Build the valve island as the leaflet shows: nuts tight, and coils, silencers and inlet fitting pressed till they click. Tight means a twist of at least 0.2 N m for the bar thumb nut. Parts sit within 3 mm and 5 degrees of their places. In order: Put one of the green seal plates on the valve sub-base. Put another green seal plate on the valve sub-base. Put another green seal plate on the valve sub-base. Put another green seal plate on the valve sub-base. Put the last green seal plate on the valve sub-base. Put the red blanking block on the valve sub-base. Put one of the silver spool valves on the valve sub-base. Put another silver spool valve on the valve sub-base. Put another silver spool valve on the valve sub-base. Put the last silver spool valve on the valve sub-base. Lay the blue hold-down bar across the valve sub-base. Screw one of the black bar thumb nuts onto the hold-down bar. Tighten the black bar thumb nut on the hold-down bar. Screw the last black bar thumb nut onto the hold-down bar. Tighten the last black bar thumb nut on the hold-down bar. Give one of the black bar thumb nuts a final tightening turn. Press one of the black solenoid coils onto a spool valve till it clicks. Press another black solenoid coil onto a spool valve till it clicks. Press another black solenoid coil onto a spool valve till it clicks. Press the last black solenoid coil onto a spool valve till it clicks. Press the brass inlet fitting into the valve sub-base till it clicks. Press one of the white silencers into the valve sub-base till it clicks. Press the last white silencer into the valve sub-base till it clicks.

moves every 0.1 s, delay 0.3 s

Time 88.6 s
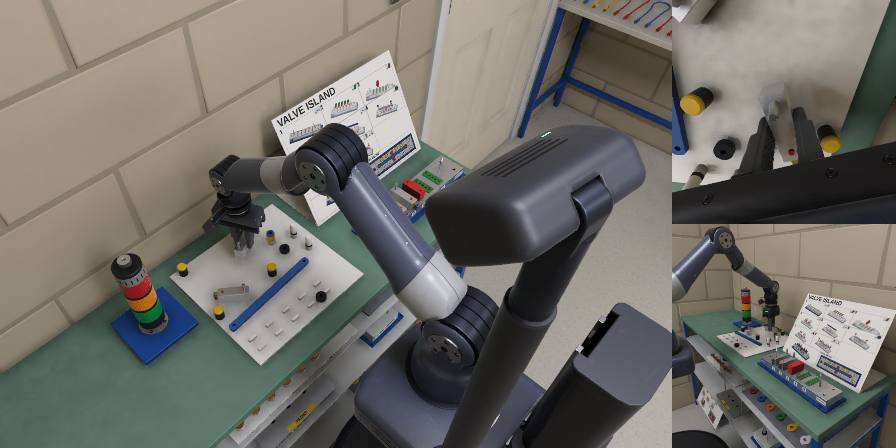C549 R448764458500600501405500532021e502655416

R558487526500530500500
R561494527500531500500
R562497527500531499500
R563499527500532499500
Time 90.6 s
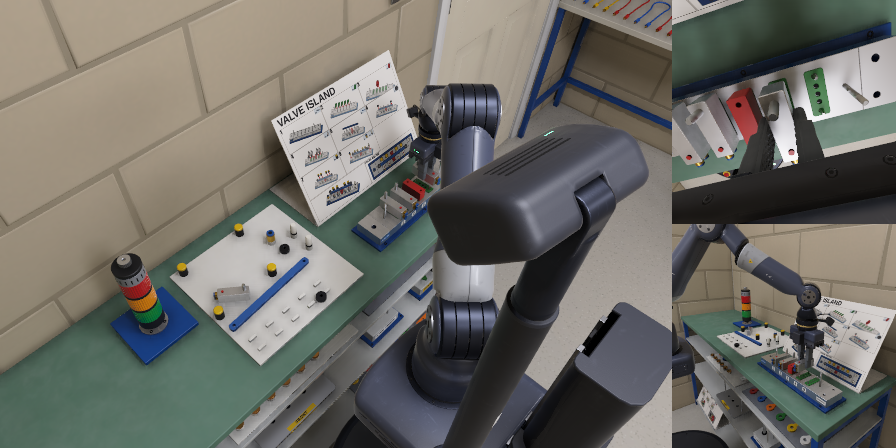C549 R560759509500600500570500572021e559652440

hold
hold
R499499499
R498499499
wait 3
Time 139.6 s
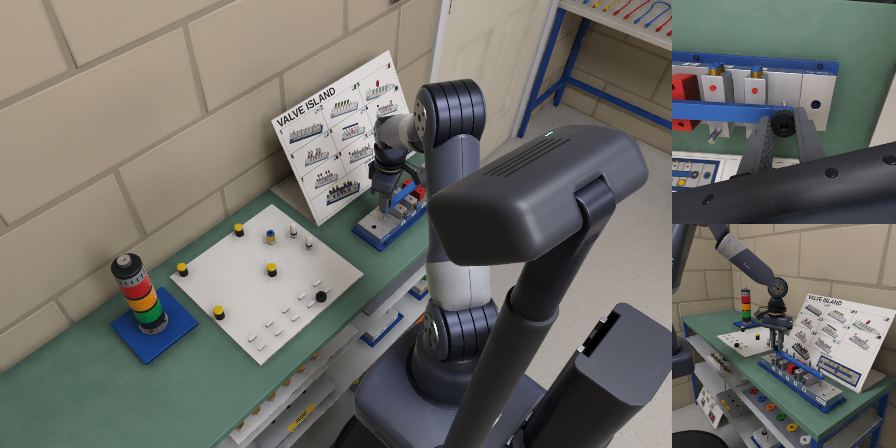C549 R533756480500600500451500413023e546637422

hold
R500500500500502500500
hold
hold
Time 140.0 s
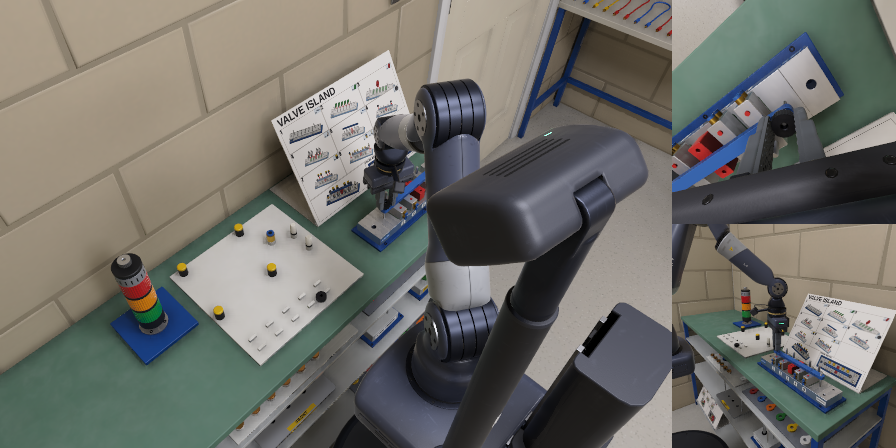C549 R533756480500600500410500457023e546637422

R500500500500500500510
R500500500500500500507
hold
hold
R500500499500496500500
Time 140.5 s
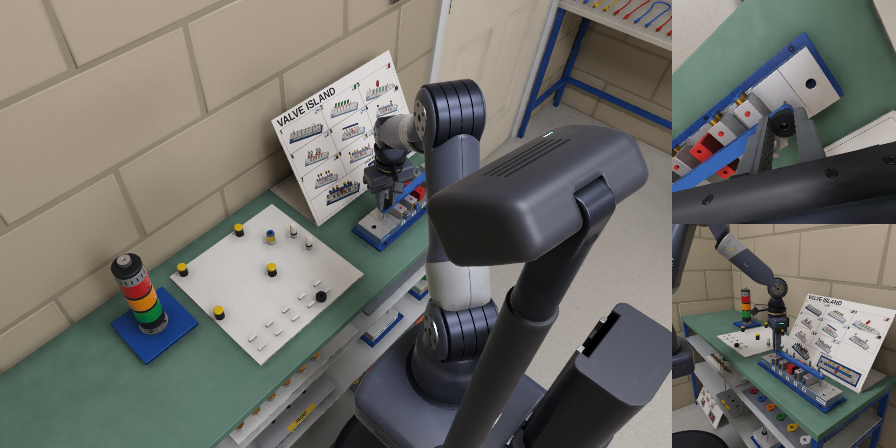C549 R533756480500600500409500458027e546637422

R500500499500476500500
R500499499500455500500
R500499500500446500500
R500499500500445500500
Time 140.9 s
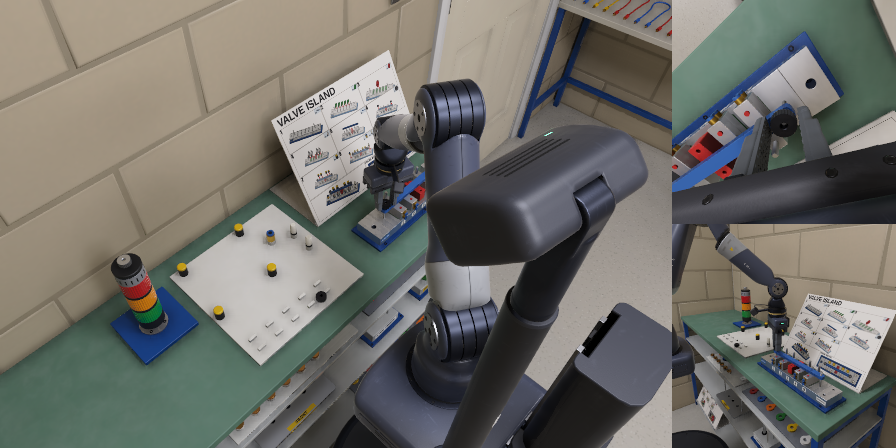C549 R533756480500600500413500451030e546637422

R501500500500443500500
R501500499500443500500
R500500499500444500500
R500499500500444499500
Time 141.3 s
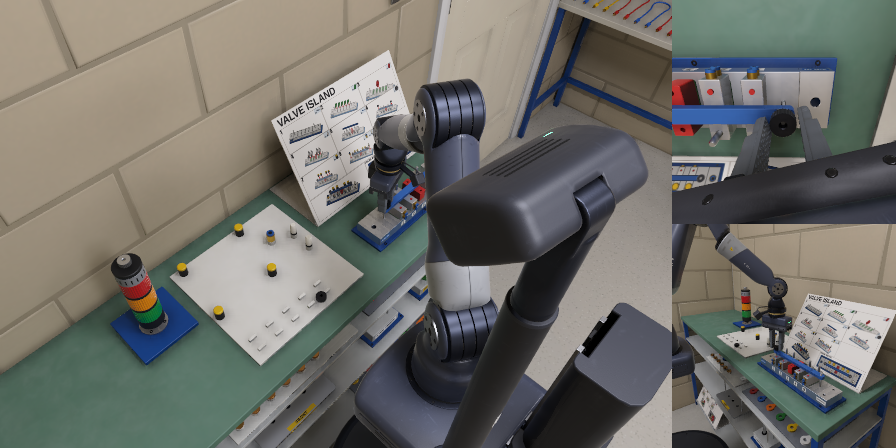C549 R533756480500600500463500407030e546637422

R500499500499443499500
R500499500499444500500
R501500500500443500500
R501500499500444500500
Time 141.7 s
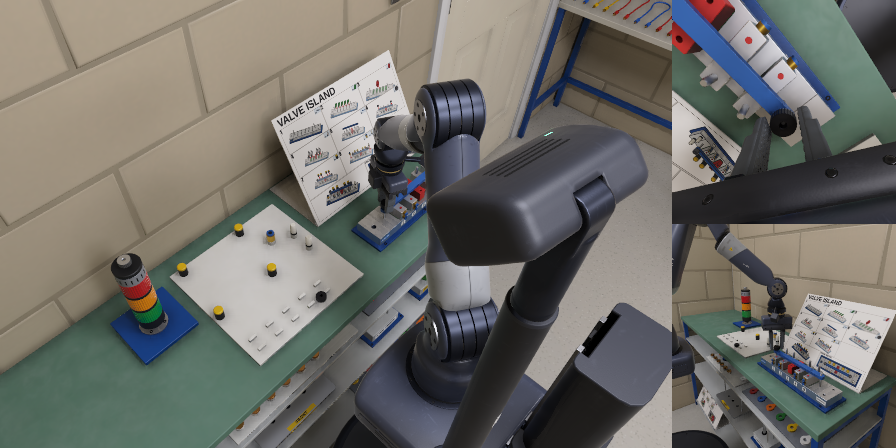C549 R533756480500600500555500416030e546637422

R500500499500444500500
R500499500500444500500
R500499500500444499500
R500499500500443499500
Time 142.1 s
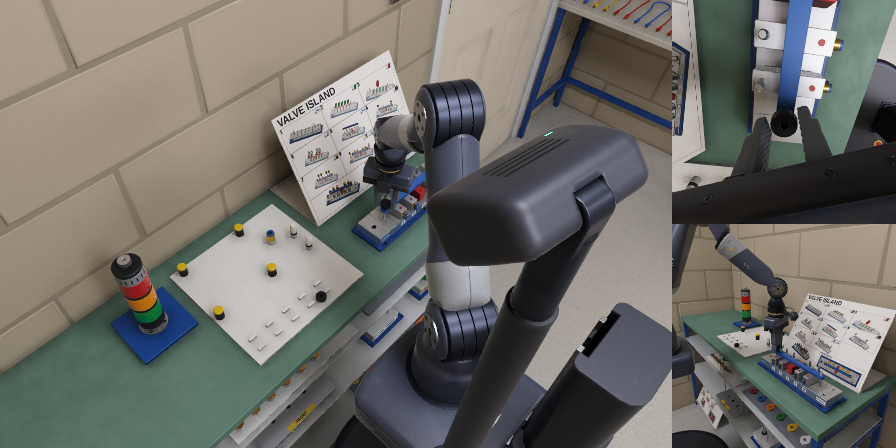C549 R533756480500600500597500476030e546637422

R500500499499444499500
R501500499499443500500
R500500500500444500500
R500499500500445500500
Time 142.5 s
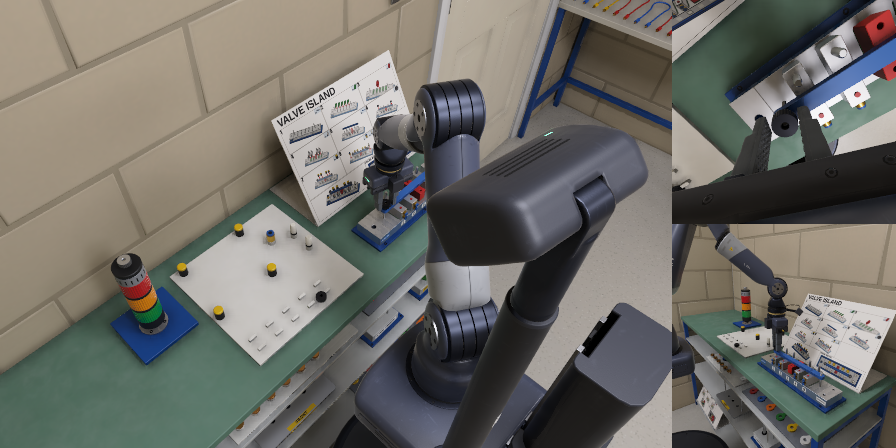C549 R532756480500600500576500565030e546637422

R500499499500443500500
R501500500500444500500
R501500500500444499500
R500500500500443499500
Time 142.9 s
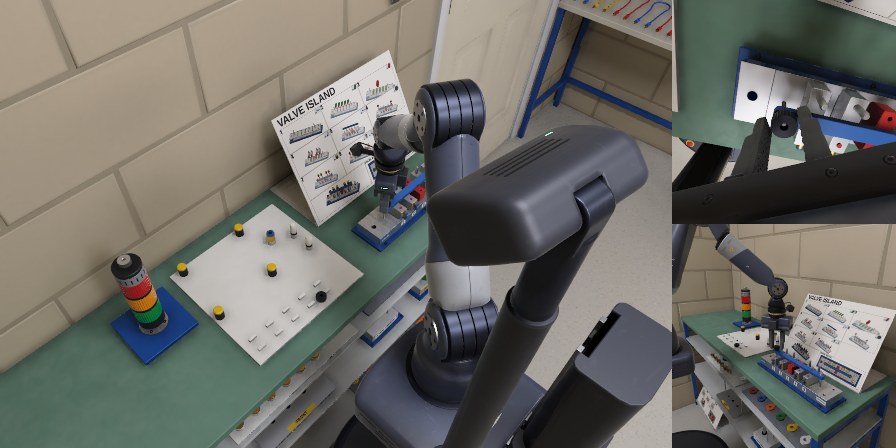C549 R532756480500600500502500600030e546637422

R500499499500444500500
R500499499500447500470
R500499500500467500500
R500500500
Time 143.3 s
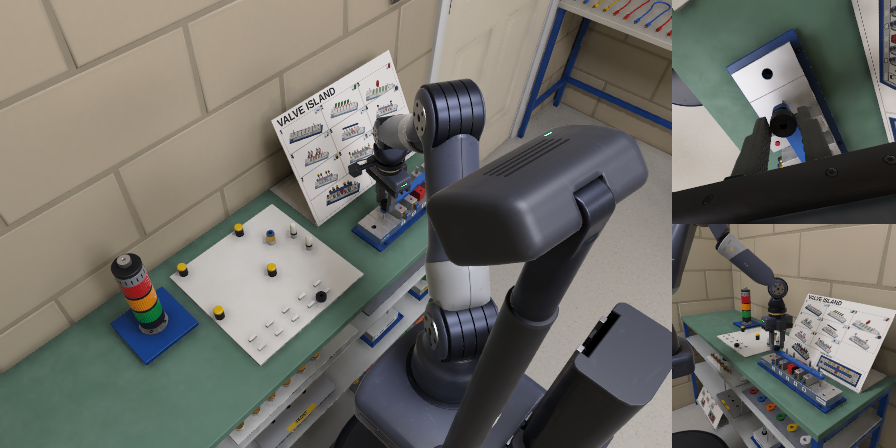C549 R533756480500600500434500575030e546637422

hold
R500500501500504500500
R500500501500524500500
R500500501501545500500
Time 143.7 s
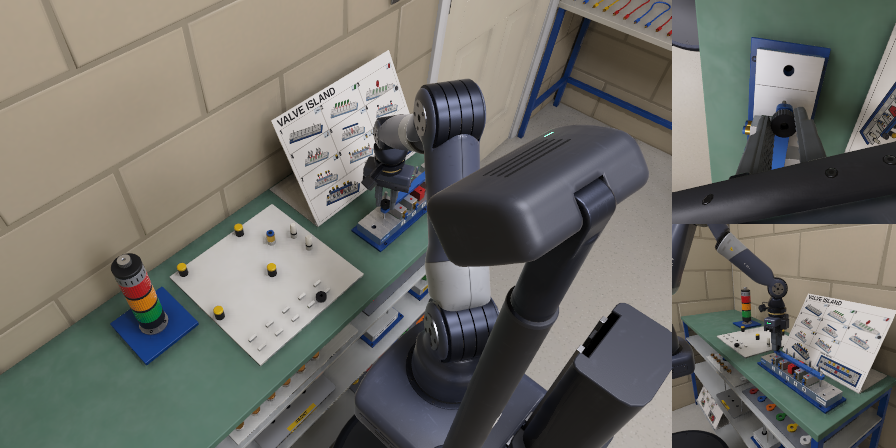C549 R533756480500600500406500534023e546637422

R500500501501556500500
R500500500501557500500
R500500500501557500500
R500500500501557500500
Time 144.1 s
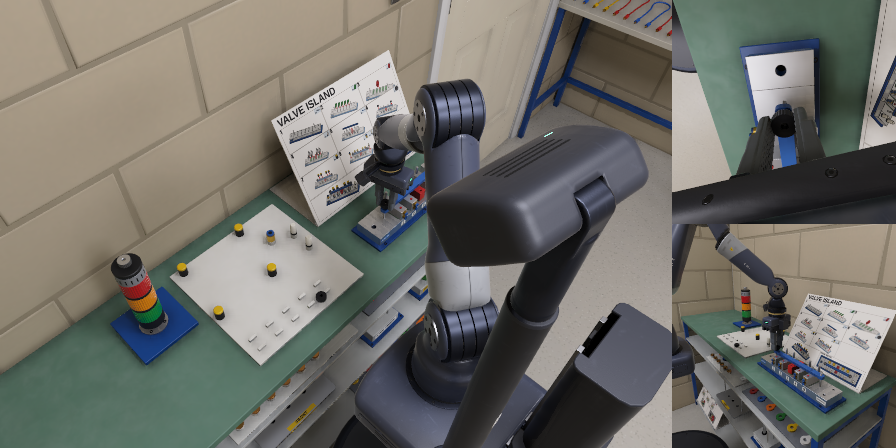C549 R533756480500600500422500563023e546637422

R500500500501557501500
R500500500501557501500
R500500500501556500500
R500500500501557500500
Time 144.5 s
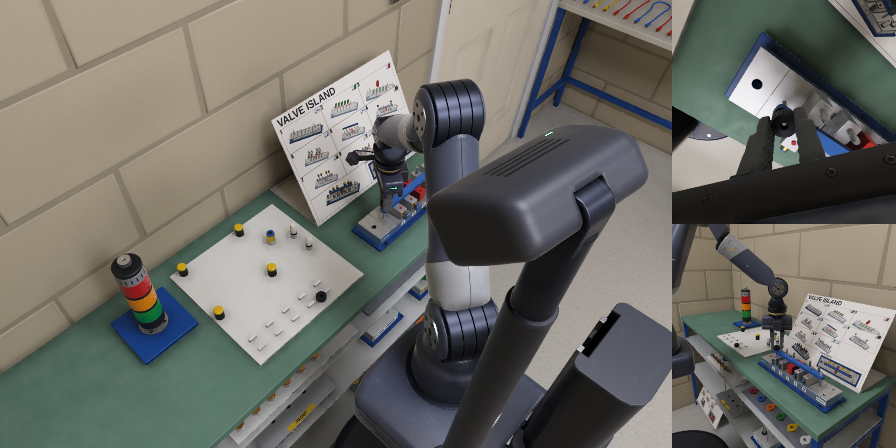C549 R533756480500600499496501600023e546637422

R500500500501556500500
R500500499501556500500
R500500499501556500500
R500500499501556500500
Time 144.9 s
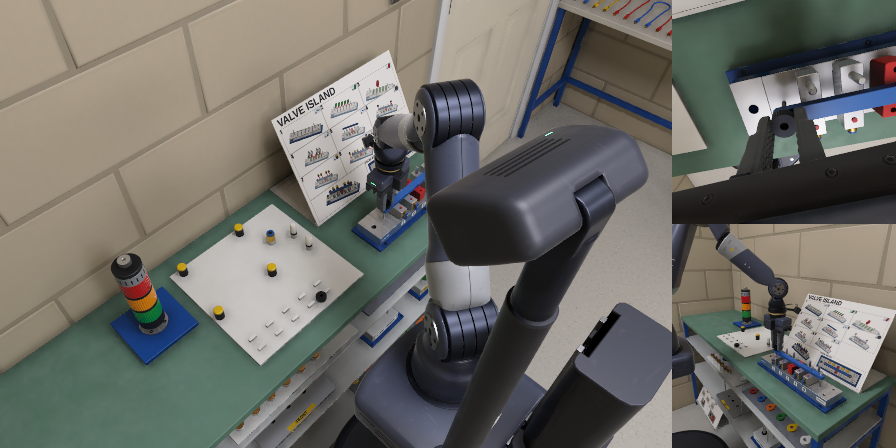C549 R533756480500600500572500569023e546637422

R500500499501557500500
R499500499501556500500
R499500499501555500500
R499500499501556501500
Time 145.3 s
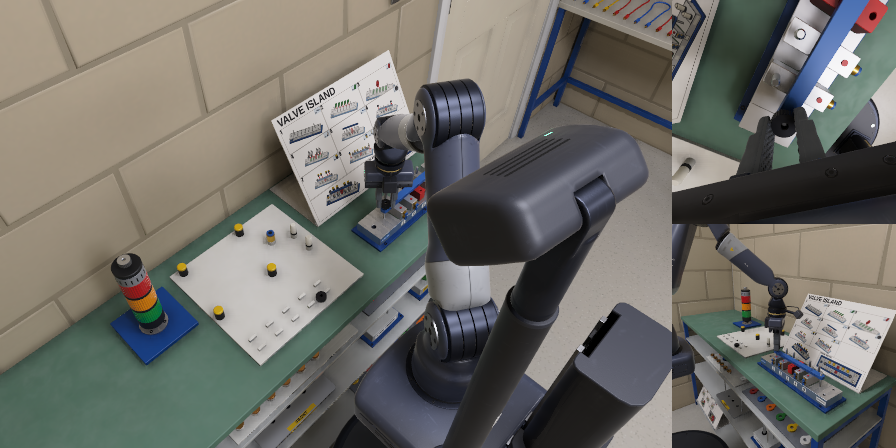C549 R533756481500600500600500491023e546637422

R499500499501556501500
R499500500501557501500
R499500500501556501500
R499500500501556501500
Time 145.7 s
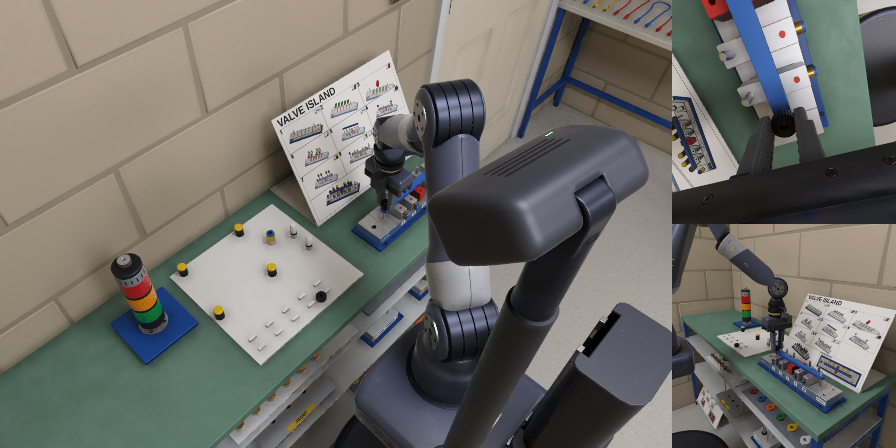C549 R533756480501600500560500420023e546637422

R499500500501557501500
R499500500501556501500
R499500500501556500500
R499500500501552500500
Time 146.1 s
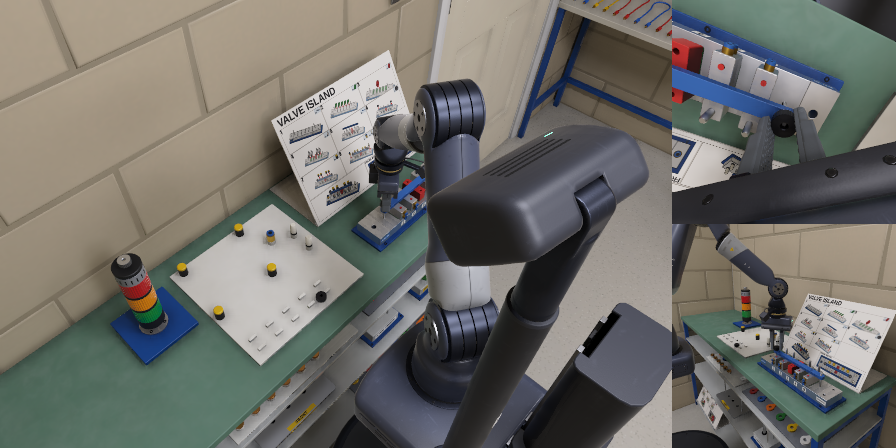C549 R533756480500600499469499405023e546638422

R499500500501533500500
R499500501501512500500
hold
hold
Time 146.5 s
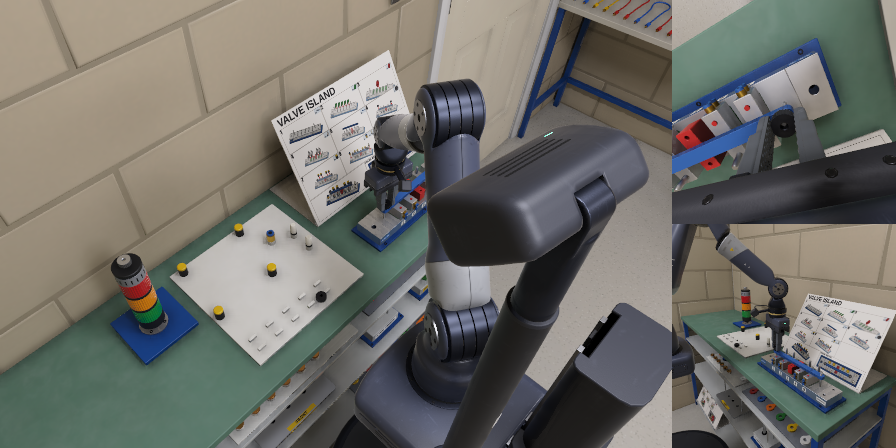C549 R533756480500600499412500453023e546638422

R500500500500500500500
hold
hold
hold
R500500500500500500500
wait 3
R500500500500500500511
hold
hold
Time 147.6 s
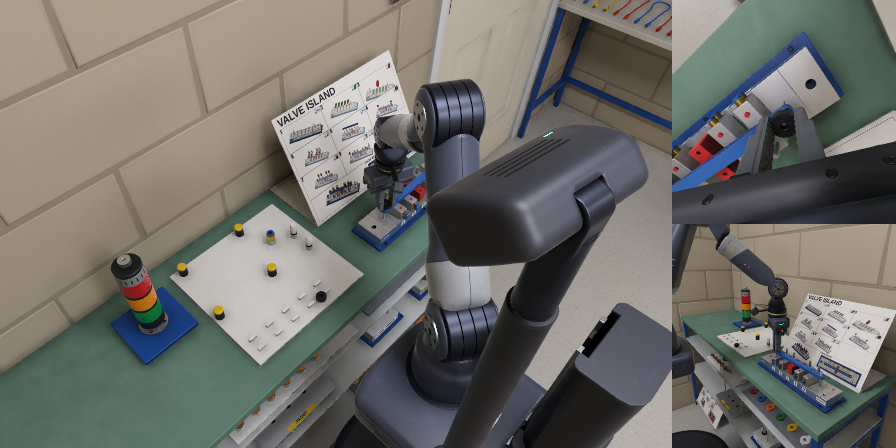C549 R533756480500600499409499458023e546638422

hold
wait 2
R500490500501499500500
R498482498501497500503
R490482486501484500500
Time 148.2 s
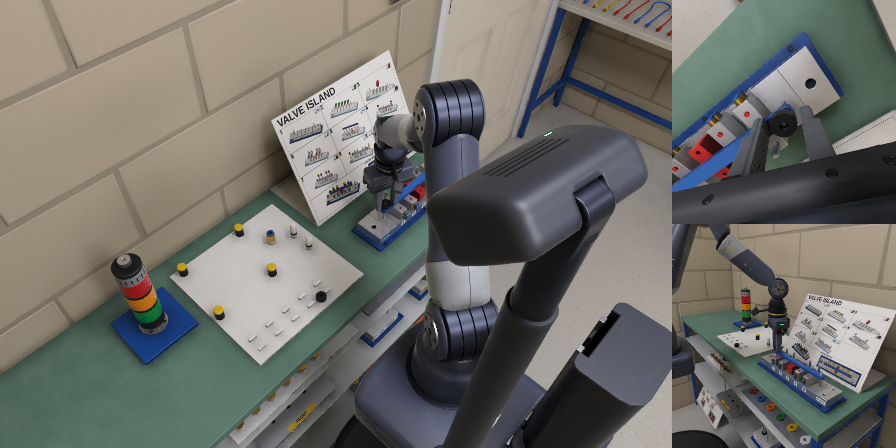C549 R533756480500600499409499458034e546638422

R482487473500470500500
R478492467500461500500
R477497466500460500500
R476499464500459500500
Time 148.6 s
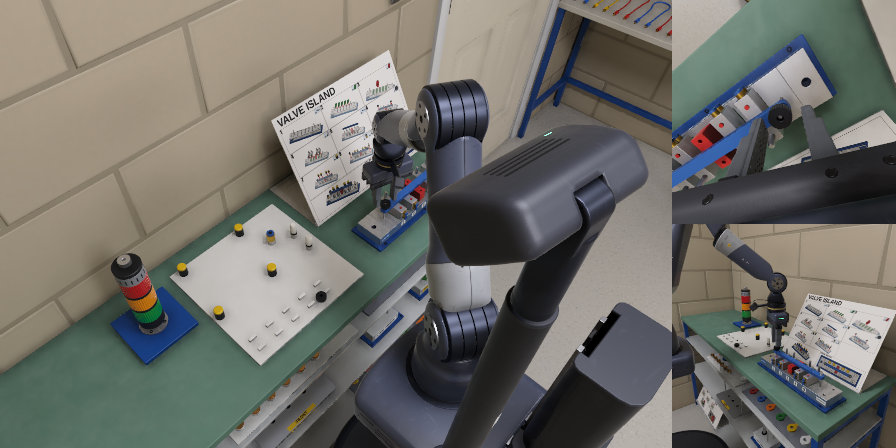C549 R531751478500600500414500449037e546635418

R476499465499459500500
R476499465499459500500
R476500465500459500500
R476502464500458500500
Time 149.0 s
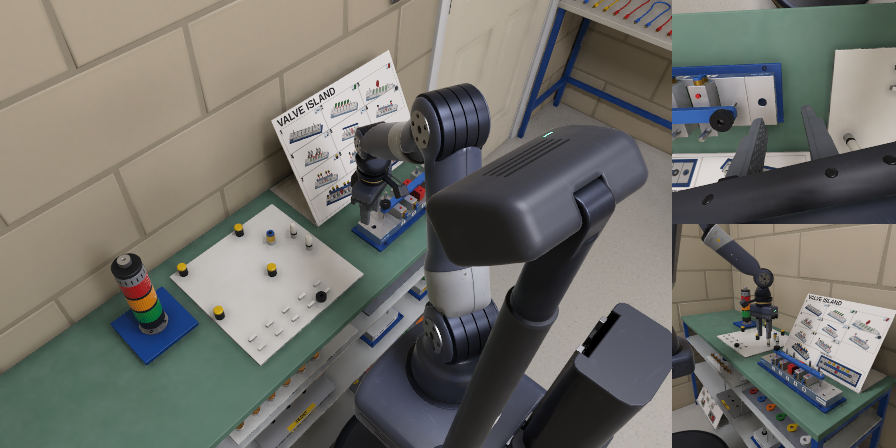C549 R521749464500600501457501410037e544630408

R477503464499458500500
R477505465499460500500
R476509464499459500500
R476515465499459500500
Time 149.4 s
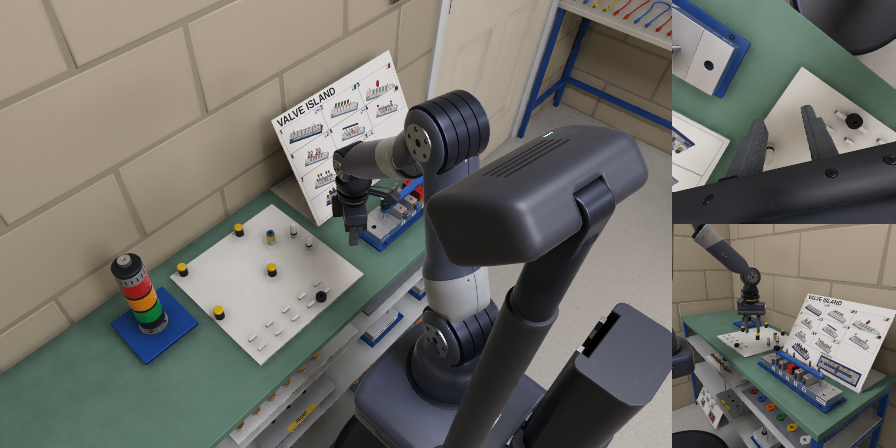C549 R510749448500600501519501402037e541628400

R477521466499460500500
R481529473499467501500
R486534481499477501500
R492530489500487500500
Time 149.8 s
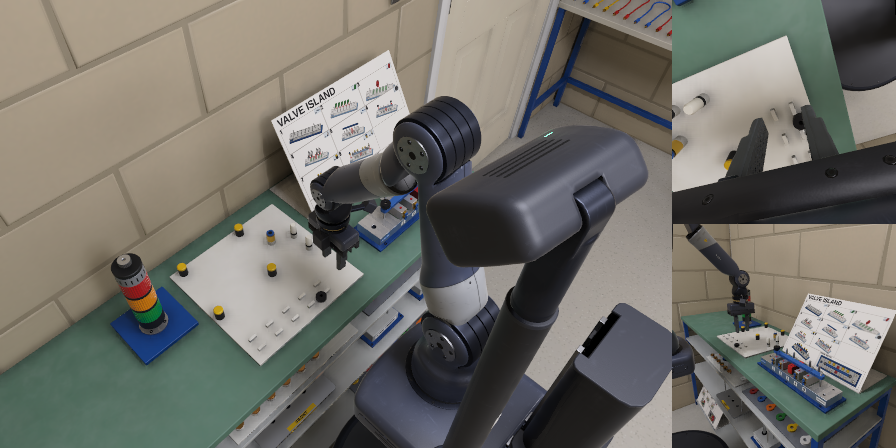C549 R499754431501600501577500436037e534628395

R497520495500495500500
R500509499
R501503500
R501500500500500501500
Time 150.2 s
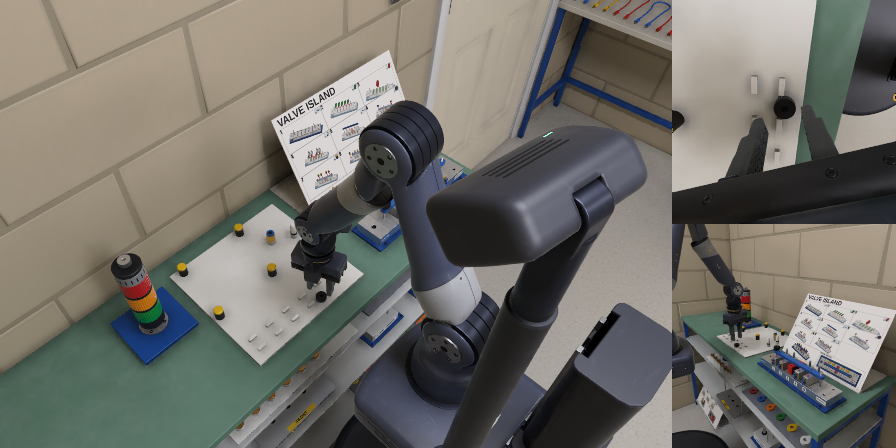C549 R494766424501600500592499462037e525632399

hold
hold
hold
hold
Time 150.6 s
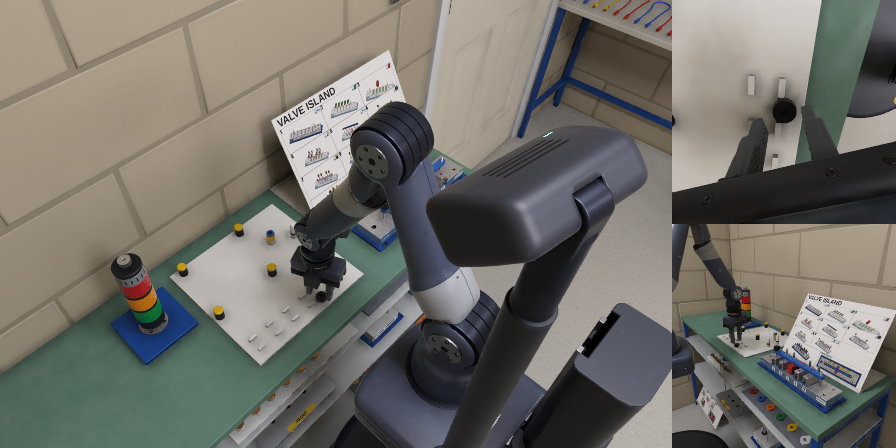C549 R494768423500600500593500463037e523634401

R501499501
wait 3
R502506502
R503513503
R502514502
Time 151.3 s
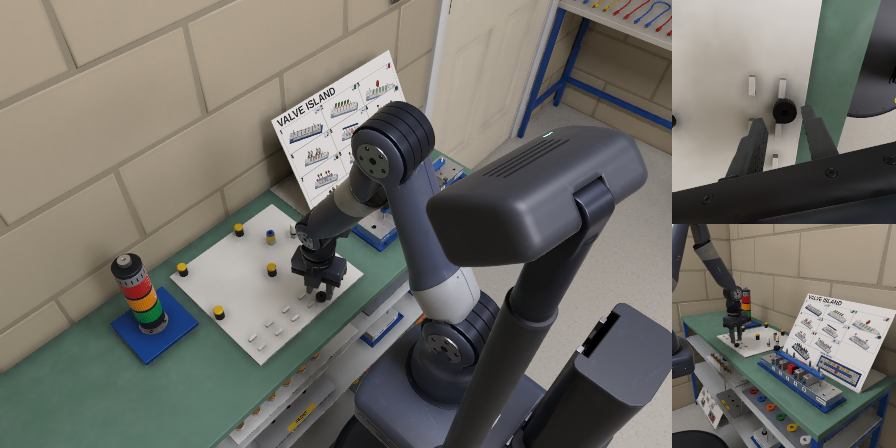C549 R494768424500600500593500463037e523634401

R501512500
hold
hold
hold
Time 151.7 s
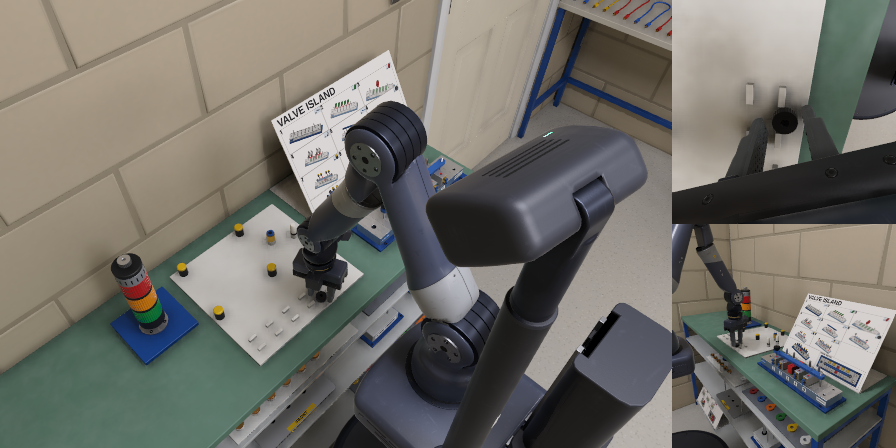C549 R494773425500600500593500463037e520636404

R501500500
R501500500500501500463
hold
R500500500500500500500
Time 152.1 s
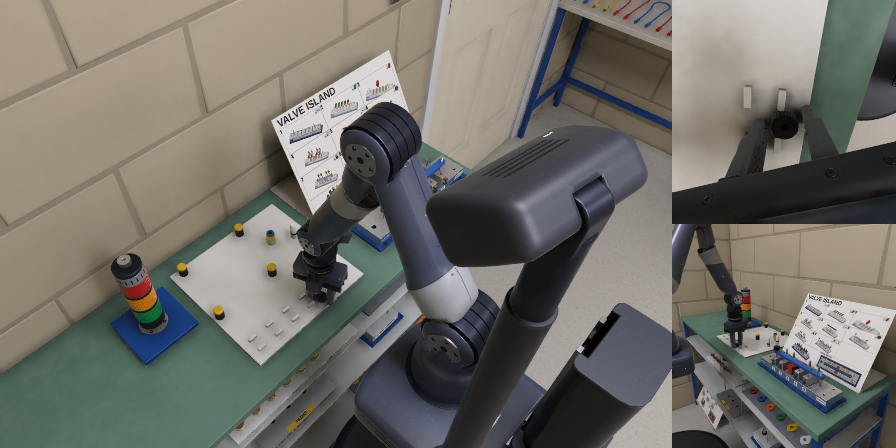C549 R494774425500600500593500463037e519637405

hold
hold
hold
R501489500
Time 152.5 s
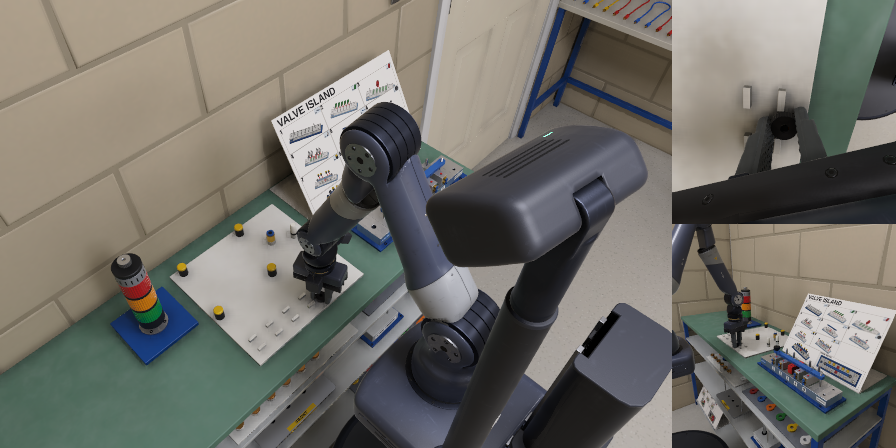C549 R494774425500600500593500462024e519637405

R502476502500498500500
R508461508500492500500
R515453516500485500500
R525455528500474500500
R533465539500464499500
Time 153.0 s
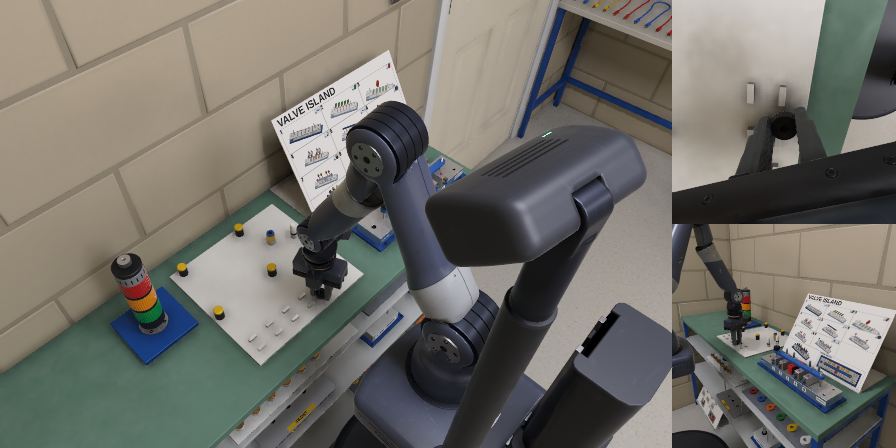C549 R495768425500600500594500465024e526632400

R537478545500459499500
R539488547500457498500
R539494548500456498500
R539498548500455499500
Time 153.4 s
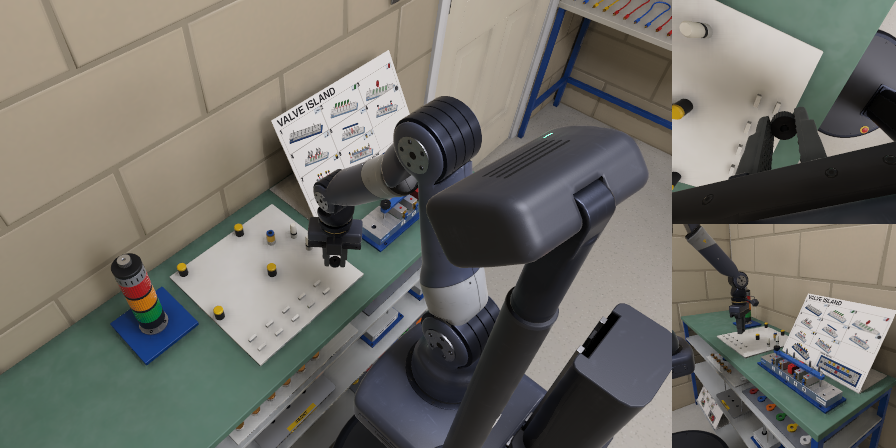C549 R506750439499600500600501508024e541627396

R540501548500455499500
R540501548501455499500
R540501548500455499500
R539500547500456499500
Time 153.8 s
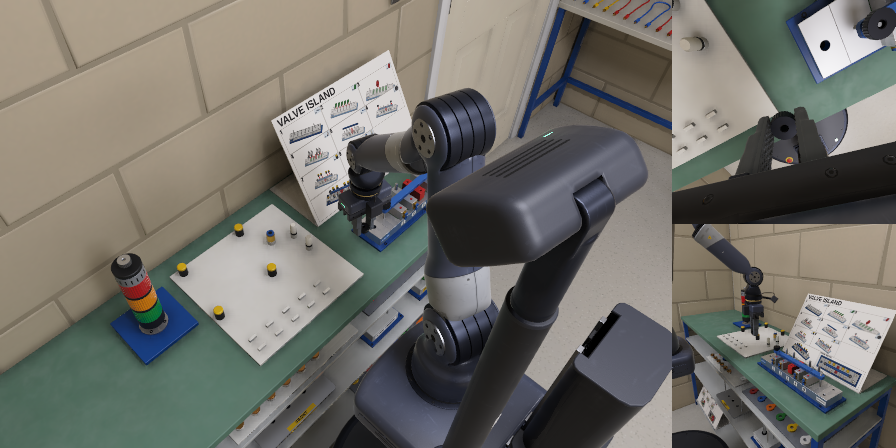C549 R520748457500600499579501561024e544628403

R540501548500455500500
R540501548500454500500
R540501548501455499500
R539500547501455499500
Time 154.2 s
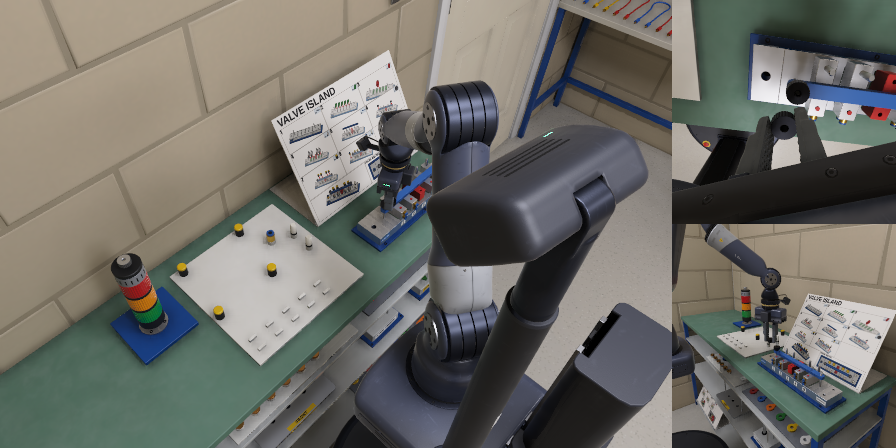C549 R537748477500600499525501597024e549633415

R539501547500455499500
R539503547500455500500
R538505545500457500500
R533506540501462500500
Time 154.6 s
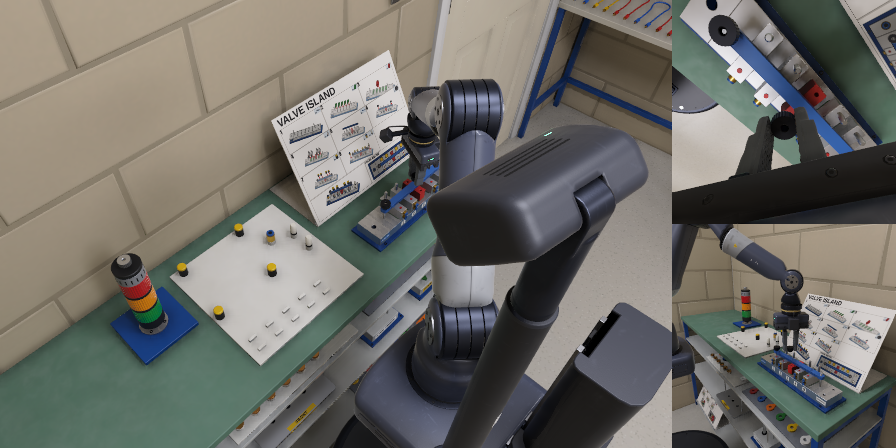C549 R556748500500600500451500587024e558644432

R523507528501473500500
R514508516501483499500
R505505507
R501502502500498500500
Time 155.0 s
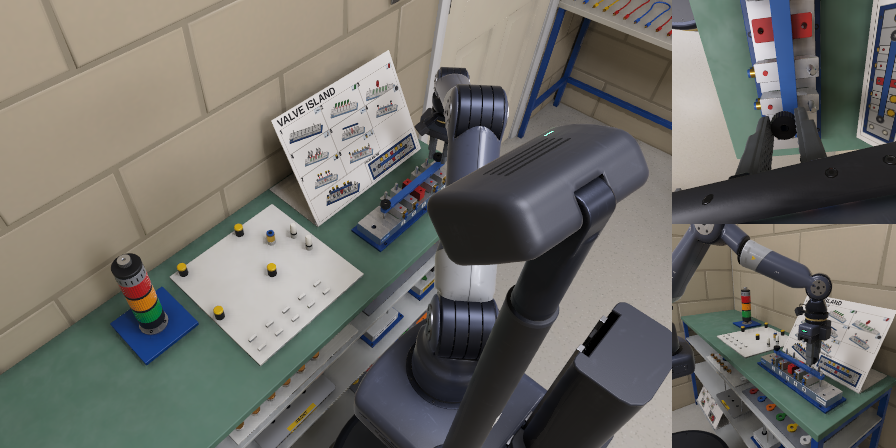C549 R569750517500600500413500549024e563654442

hold
hold
hold
hold
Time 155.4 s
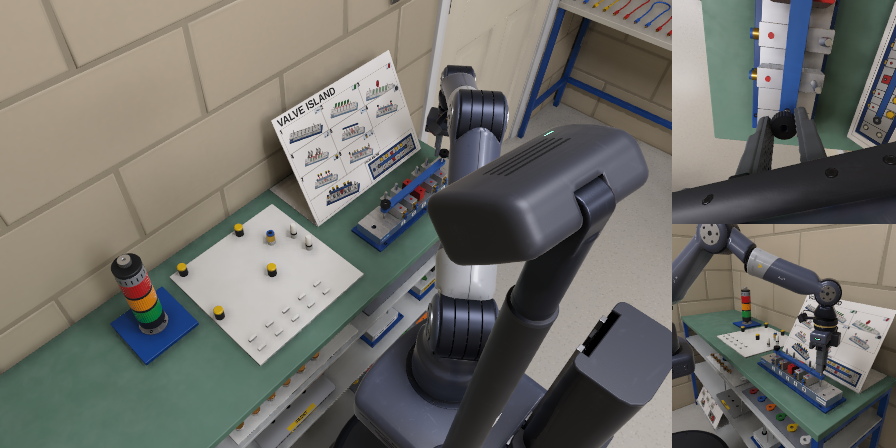C549 R573752522500600500407500536024e565658445

R500499498
R499498498
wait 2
R500499499
hold
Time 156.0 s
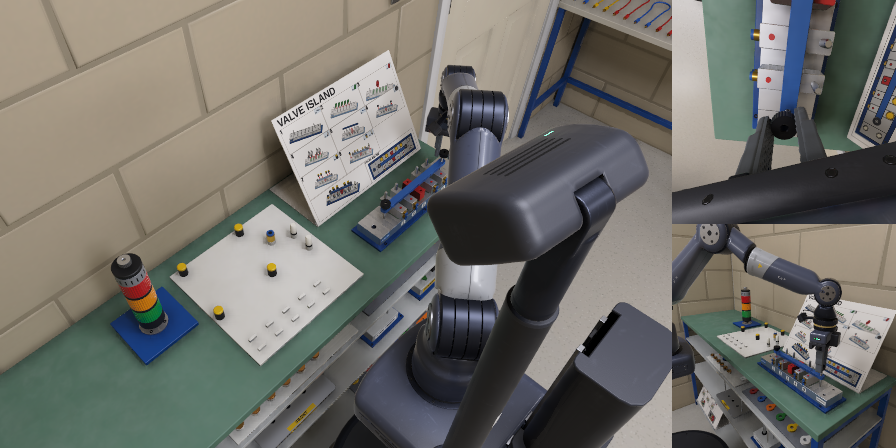C549 R573752522500600500407500536024e565658445

R500500499
R499501500
R499502500
R499503500
R500504500
R500505499
R500505499
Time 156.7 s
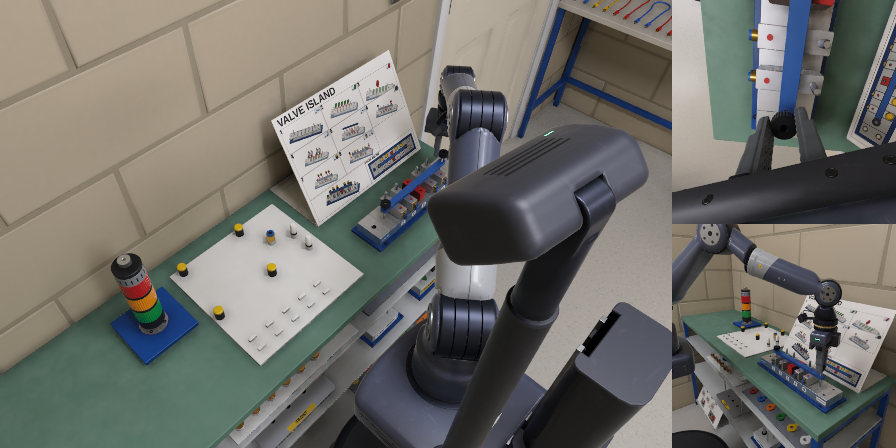C549 R572753522500600500407500536024e565659446

R500506498
R500505498
hold
hold
